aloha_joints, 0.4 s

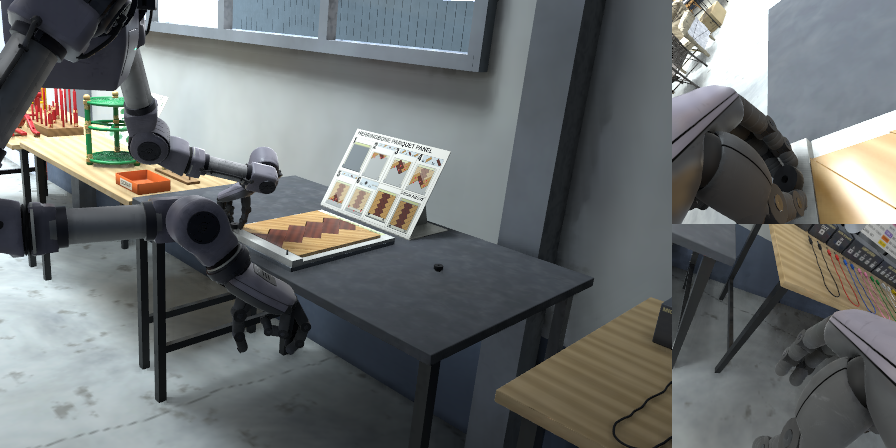R joints -37 21 129 7 -54 16, 293 -331 145, 0 0 -100, 100 0 0, 56, tips 15 11 124, 24 82 125, 5 82 125, -11 40 66, -27 38 59. L joints 4 23 70 -4 -100 130, 312 546 48, 0 0 -100, 73 -68 0, 19, tips 16 -29 124, 22 -63 125, 5 -63 125, -11 -40 64, -27 -37 58. Torso joints 610. Base. Camera 172 -1172 613, 23 92 -30, 97 -22 7
[0.062, 0.400, 1.230, -0.077, -1.742, 2.275, 0.20, 0.016, -0.029, 0.124, 0.022, -0.063, 0.125, 0.005, -0.063, 0.125, -0.011, -0.040, 0.064, -0.027, -0.037, 0.058, -0.643, 0.367, 2.252, 0.121, -0.951, 0.282, 0.58, 0.015, 0.011, 0.124, 0.024, 0.082, 0.125, 0.005, 0.082, 0.125, -0.011, 0.040, 0.066, -0.027, 0.038, 0.059, 0.610, 0.000, 0.000, 0.000]

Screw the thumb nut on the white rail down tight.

[-0.258, 0.453, 1.516, -0.218, -1.254, 1.657, 0.04, 0.016, -0.042, 0.120, 0.021, -0.056, 0.123, 0.005, -0.057, 0.123, -0.011, -0.040, 0.060, -0.027, -0.037, 0.054, -0.643, 0.363, 2.252, 0.120, -0.952, 0.279, 0.59, 0.015, 0.011, 0.124, 0.023, 0.082, 0.125, 0.005, 0.082, 0.125, -0.011, 0.040, 0.066, -0.027, 0.038, 0.059, 0.610, 0.000, 0.000, 0.000]
